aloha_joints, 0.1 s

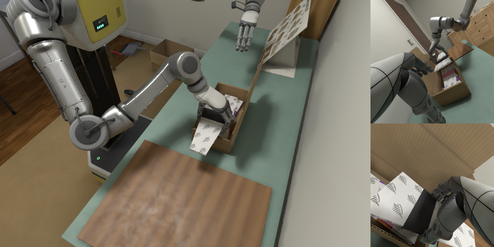R joints 40 32 -47 116 21 -93 62, 628 -111 926, 0 0 -100, 100 4 0, 85, tips 10 -1 134, 25 101 136, 6 99 135, -11 98 131. L joints 29 59 -15 104 114 -67 -51, 595 262 1002, 8 -41 -91, -16 89 -42, 104, tips 9 11 133, 25 -111 135, 6 -113 134, -11 -114 131. Torso joints 752. Base. Camera 771 -633 1525, -29 58 -76, 90 44 0
[0.510, 1.029, -0.267, 1.813, 1.993, -1.177, -0.891, 1.00, 0.009, 0.011, 0.133, 0.025, -0.111, 0.135, 0.006, -0.113, 0.134, -0.011, -0.114, 0.131, 0.694, 0.567, -0.826, 2.023, 0.362, -1.628, 1.075, 0.82, 0.010, -0.001, 0.134, 0.025, 0.101, 0.136, 0.006, 0.099, 0.135, -0.011, 0.098, 0.131, 0.752, 0.000, 0.000, 0.000]

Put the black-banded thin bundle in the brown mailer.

[0.508, 1.029, -0.266, 1.813, 1.993, -1.176, -0.893, 1.00, 0.009, 0.011, 0.132, 0.025, -0.113, 0.134, 0.006, -0.113, 0.134, -0.011, -0.114, 0.131, 0.743, 0.466, -0.881, 1.962, 0.320, -1.659, 1.117, 0.67, 0.010, 0.046, 0.129, 0.023, 0.075, 0.135, 0.007, 0.084, 0.134, -0.011, 0.091, 0.131, 0.752, 0.000, 0.000, 0.000]
